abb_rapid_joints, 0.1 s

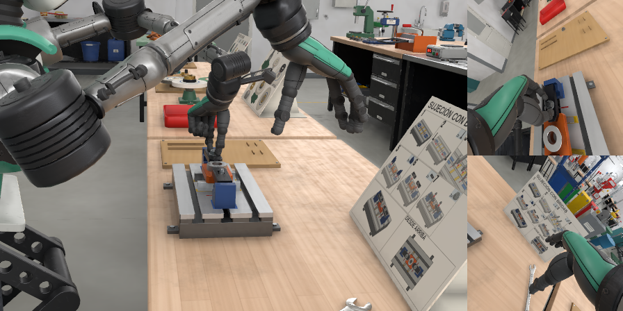R joints 112 90 -73 112 -93 82 -158, 467 -400 258, 0 1 -100, 100 0 0, 96, tips 15 -12 123, 21 106 124, 4 106 125, -13 107 122, -28 104 102. L joints 123 6 -115 83 105 -107 163, 488 42 105, 1 -2 -100, 8 -100 2, 13, tips 16 -27 124, 15 -67 126, 6 -43 74, -10 -40 66, -22 -39 60. Torso joints 204. Base. Camera 32 -1099 437, 39 88 -27, 92 -39 4
T_ROB_R: MoveAbsJ [111.8,89.7,-73.0,111.8,-92.7,82.4,-157.7], vmax, fine, tool0;
T_ROB_R: g_MoveTo 96.0;
T_ROB_R: Set_thumb [15.0,-12.1,123.1];
T_ROB_R: Set_index [21.1,105.7,124.2];
T_ROB_R: Set_middle [4.0,106.3,125.3];
T_ROB_R: Set_ring [-12.5,106.7,121.6];
T_ROB_R: Set_little [-28.1,104.4,102.2];
T_ROB_L: MoveAbsJ [122.5,5.8,-114.7,82.8,105.2,-106.9,163.1], vmax, fine, tool0;
T_ROB_L: g_MoveTo 12.7;
T_ROB_L: Set_thumb [15.6,-27.3,124.3];
T_ROB_L: Set_index [15.2,-66.8,125.6];
T_ROB_L: Set_middle [6.4,-43.1,73.8];
T_ROB_L: Set_ring [-10.0,-40.3,66.0];
T_ROB_L: Set_little [-21.6,-38.8,59.8];
Set_torso [203.8];
Set_base [0.0,0.0,0.0];

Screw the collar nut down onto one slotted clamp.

T_ROB_R: MoveAbsJ [112.0,89.7,-72.9,111.8,-92.6,82.6,-157.7], vmax, fine, tool0;
T_ROB_L: MoveAbsJ [124.1,5.3,-116.3,83.3,106.7,-105.6,162.6], vmax, fine, tool0;
T_ROB_L: g_MoveTo 7.8;
T_ROB_L: Set_thumb [15.0,-31.1,124.3];
T_ROB_L: Set_index [15.3,-61.4,125.6];
T_ROB_L: Set_middle [6.4,-42.9,73.7];
T_ROB_L: Set_ring [-10.0,-40.3,65.9];
T_ROB_L: Set_little [-21.2,-38.9,59.3];
